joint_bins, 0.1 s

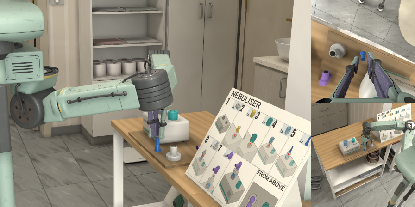R joints 53 103 -83 118 -76 91 -132, 645 55 76, 0 -1 -100, -31 95 -1, 22. Torso joints 588. Camera -118 -1419 624, 44 86 -26, 89 -45 2

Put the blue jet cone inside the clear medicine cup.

128 127 127 128 127 127 128 46 128
